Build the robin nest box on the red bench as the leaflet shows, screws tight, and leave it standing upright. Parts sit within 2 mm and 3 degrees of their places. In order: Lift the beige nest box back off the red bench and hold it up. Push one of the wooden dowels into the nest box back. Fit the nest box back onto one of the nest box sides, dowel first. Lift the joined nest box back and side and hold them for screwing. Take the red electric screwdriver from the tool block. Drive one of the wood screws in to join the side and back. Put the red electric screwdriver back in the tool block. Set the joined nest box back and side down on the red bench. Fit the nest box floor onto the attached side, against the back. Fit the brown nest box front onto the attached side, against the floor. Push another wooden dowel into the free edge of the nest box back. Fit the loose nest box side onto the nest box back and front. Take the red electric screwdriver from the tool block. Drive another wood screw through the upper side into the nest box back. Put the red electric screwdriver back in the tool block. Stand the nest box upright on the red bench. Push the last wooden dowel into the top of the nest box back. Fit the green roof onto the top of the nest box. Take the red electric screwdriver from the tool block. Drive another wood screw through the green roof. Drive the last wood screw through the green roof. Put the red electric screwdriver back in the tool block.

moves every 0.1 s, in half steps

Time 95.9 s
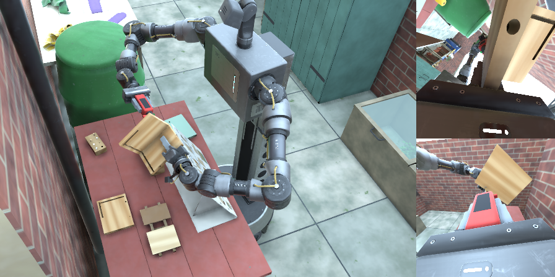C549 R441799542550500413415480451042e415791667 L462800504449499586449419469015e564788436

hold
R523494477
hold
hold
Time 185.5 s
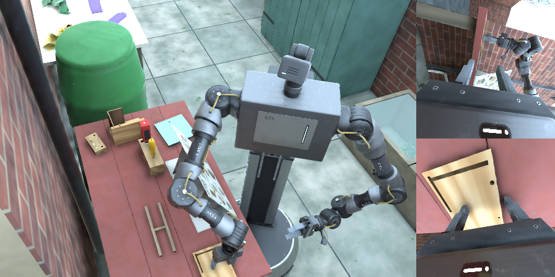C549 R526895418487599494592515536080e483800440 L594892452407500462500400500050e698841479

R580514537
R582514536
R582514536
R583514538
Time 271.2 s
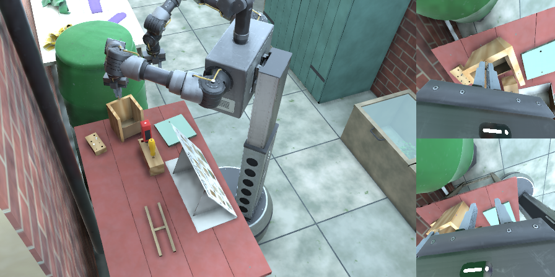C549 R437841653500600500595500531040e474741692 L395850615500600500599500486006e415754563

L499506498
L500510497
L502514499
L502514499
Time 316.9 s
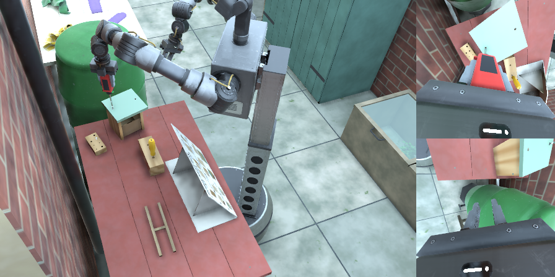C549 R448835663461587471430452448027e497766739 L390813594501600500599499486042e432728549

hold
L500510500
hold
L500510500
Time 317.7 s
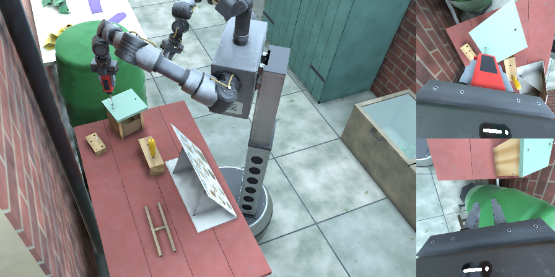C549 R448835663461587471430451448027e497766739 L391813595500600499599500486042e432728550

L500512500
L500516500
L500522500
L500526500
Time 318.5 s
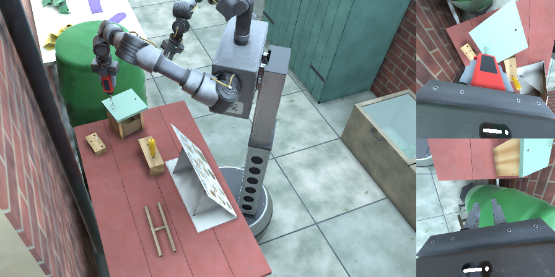C549 R449835663461587471430451448027e497766739 L391814595499600499599501487042e431728550

hold
L497534499
L497534499
L497534499
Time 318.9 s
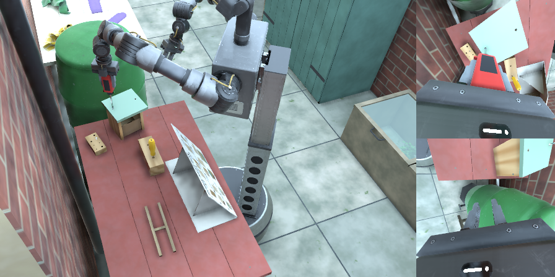C549 R449835663461587471430451448027e497766739 L391814595499600499599500487042e431729550

hold
L497534499
L497534499
L499534498
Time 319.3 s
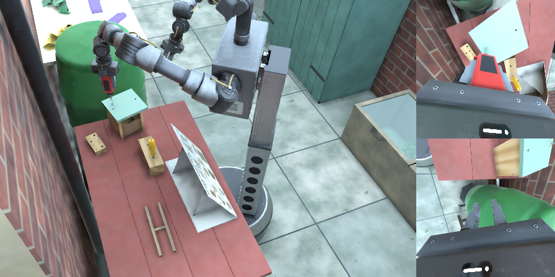C549 R449835663461587472430451448027e497766739 L391815595499600499599500487042e431729550

L499534498
L497536499
hold
hold
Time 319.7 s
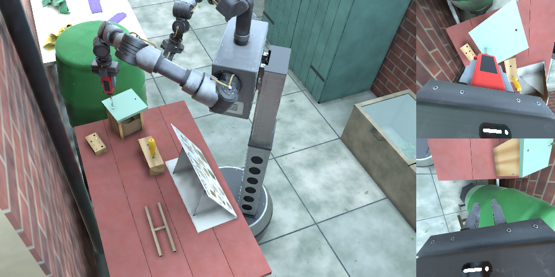C549 R449835663461587472430451448027e497766739 L391815595499600499599501487042e431729550

hold
L497534499
L499536498
hold
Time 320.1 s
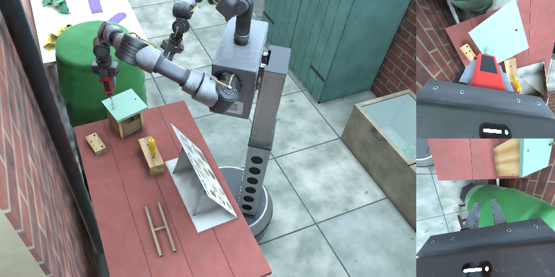C549 R449835663461587471430451448027e497766739 L391815595499600499599501487042e431729550

hold
L497536499500504496500
hold
L497536499
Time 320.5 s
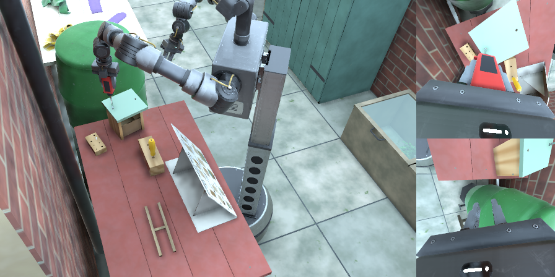C549 R449835663461587472430451448027e497766739 L391816595499600499599501487042e431730550

hold
hold
L497536499
hold
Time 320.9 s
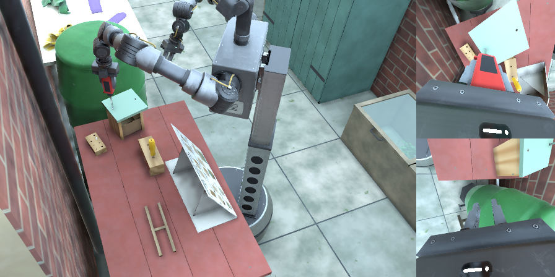C549 R449835663461587472430451448027e497766739 L391816595499600499599500487042e431730550

L499536498
hold
L497536499
L497536499
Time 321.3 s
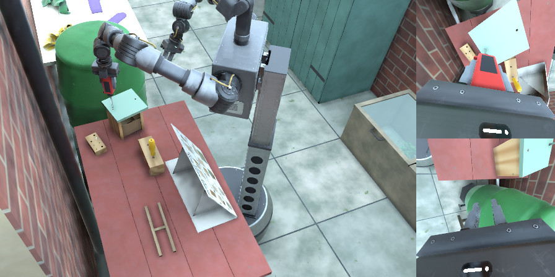C549 R449835663461587471430451448027e497766739 L391816595499600499599501487042e431730549

hold
hold
L499536498
L499536498
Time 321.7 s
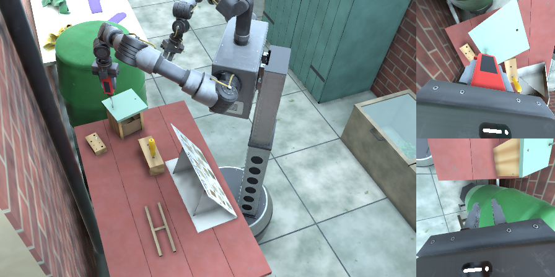C549 R449835663461587471430451448027e497766739 L391817595499600499599501487042e431730550

L497536499
L497536499
hold
L499536498
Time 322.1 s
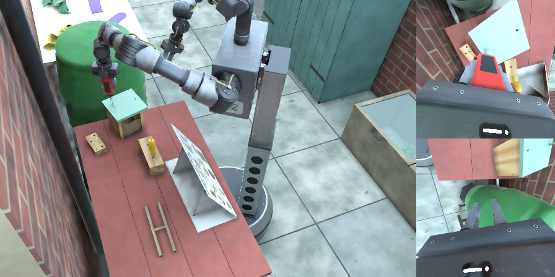C549 R449835663461587472430451448027e497766739 L391817595499600499599500487042e431730550

L499536498
hold
L497536499
L497536499
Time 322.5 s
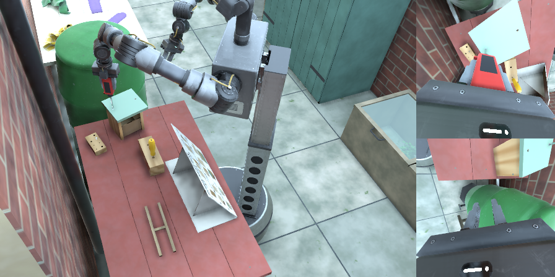C549 R449835663461587472430451448027e497766739 L391817595499600499599501488042e430731549

hold
hold
L499538498
hold
hold
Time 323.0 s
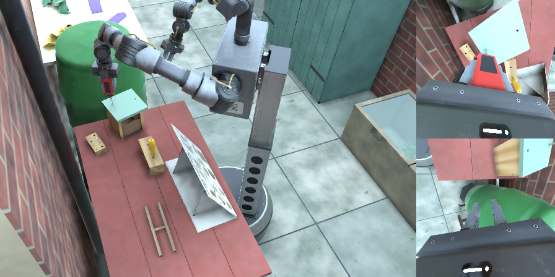C549 R449835663460587471430451448027e497766739 L391817595499600499599501488042e430731549

L497536499
hold
L497538499
hold
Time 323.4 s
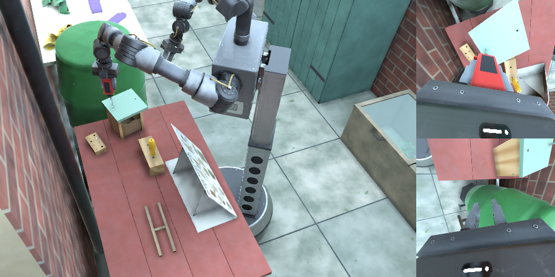C549 R449835663461587471430451448027e497766739 L391817595499600499599501488042e430731550

hold
hold
L497536499
hold
hold
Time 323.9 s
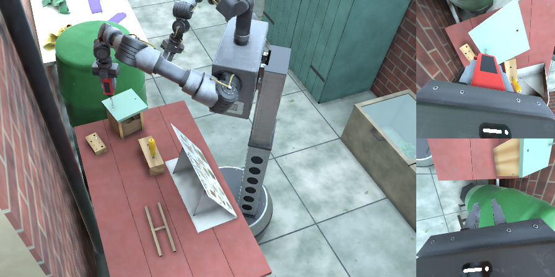C549 R449835663461587472430451448027e497766739 L391817595499600499599500488042e430731550

L499532498
L497508499
L497480499
L497462499
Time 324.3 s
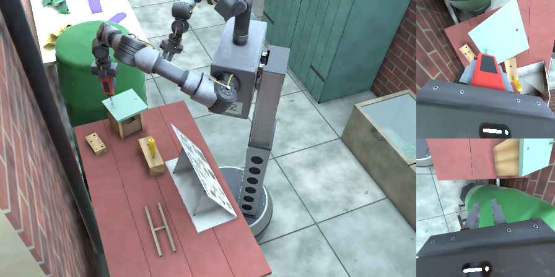C549 R447835663461588472430452448027e497766739 L390816595501600499599499485042e431730550

L500456500
L505470502
hold
hold
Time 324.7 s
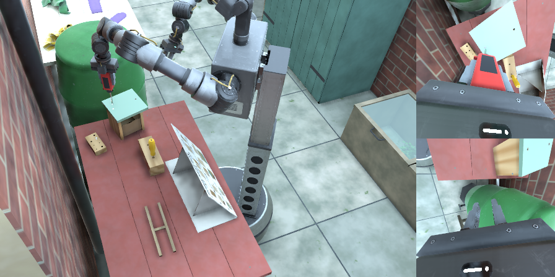C549 R448835663461587471430451448027e497766739 L391811595501600499599499485042e433727550

hold
L497500499
hold
L496496493500492500500
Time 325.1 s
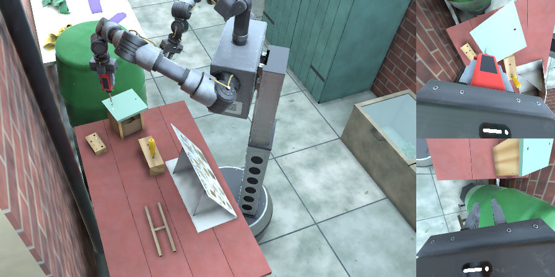C549 R448835663461588471430452448027e497766739 L390811595501600499599499486042e432727550

L481498483500480500500
L457504467500460500500
L434508450501440502500
L423518442501430502500
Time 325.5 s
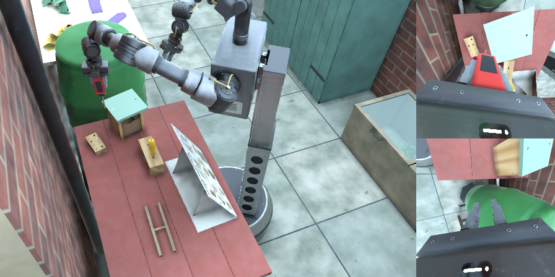C549 R448835663461587471430452448027e497766739 L380812587501600500598499518042e431730550

L428532444499436503500
L445558457499454503500
L462586473499474503500
L475608484498488501500
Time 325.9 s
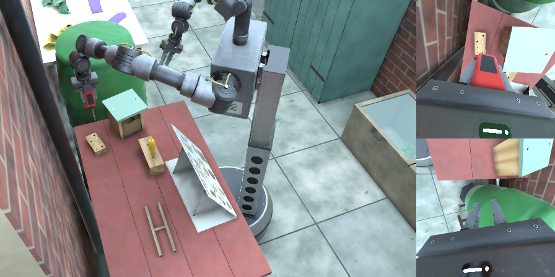C549 R448835663461587472430452448027e497766739 L370826579500600500589500545042e427743551

L483618489
L487604493
L491578496501502502500e492566507
L496548497e497550506
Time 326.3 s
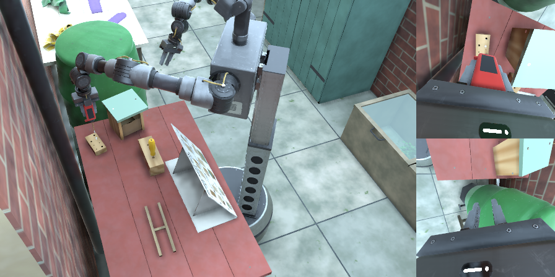C549 R447835663461588472430452448027e497766739 L367845578500600500589500546042e424759554

Le499522503
hold
hold
hold
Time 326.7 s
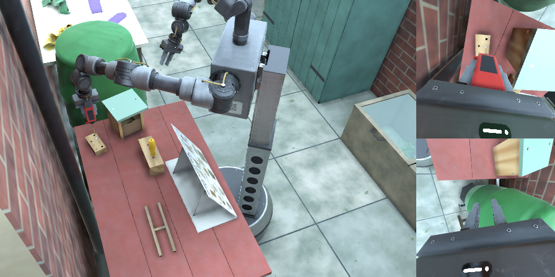C549 R448835663461587471430452448027e497766739 L367846578500600500589500546042e424762554

L500504500
L500510500
L501518502
L502520504
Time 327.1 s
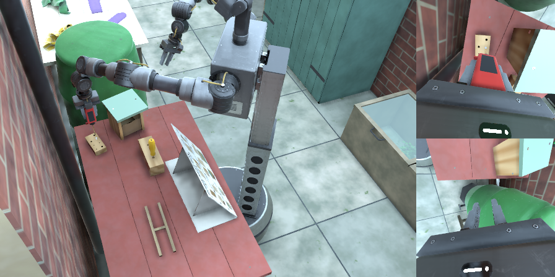C549 R448835663461588472430452448027e497766739 L367849578500600500589500546042e424763555

L502518504
L501512502
hold
hold
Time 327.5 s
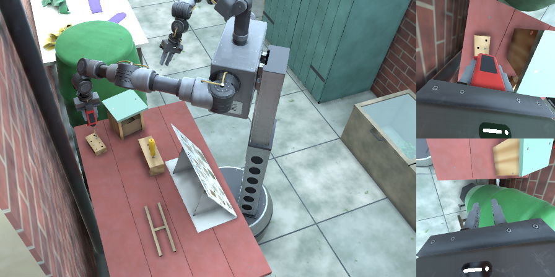C549 R448835663461588471430452448027e497766739 L367852578500600500589500546042e425766555

hold
L502498499
L502500499
L501502497
L499504498
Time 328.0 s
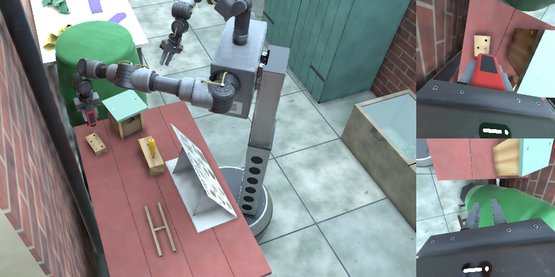C549 R448835663461588471430452448027e497766739 L367852578500600500589500545042e425766555

L500504500
L503504501
L502504499
hold
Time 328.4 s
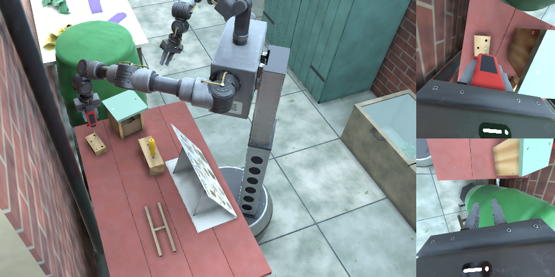C549 R448835663461587471430452448027e497766739 L367853578500600500589500546042e425767555

hold
hold
hold
hold
